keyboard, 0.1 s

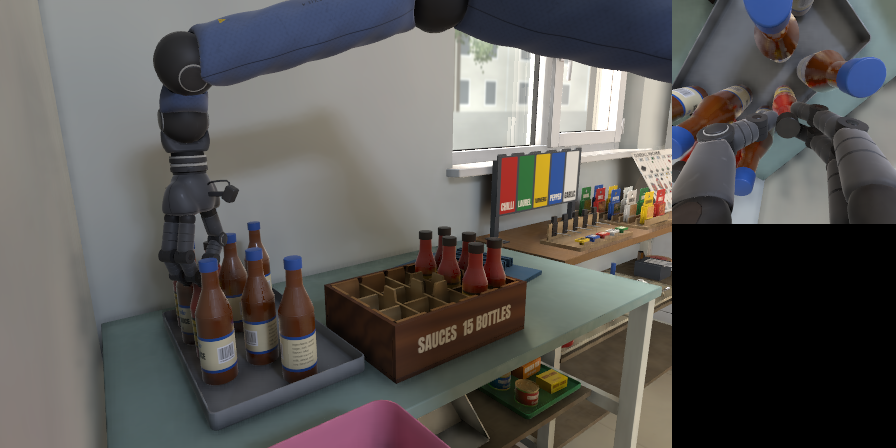R -249 222 679, 0 100 0, -33 0 -94, 14, tips 0 -18 175, 15 18 177, -15 19 177. Base. Camera 387, -1 21 98, 100 4 0

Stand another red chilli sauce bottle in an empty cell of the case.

> r4 x14
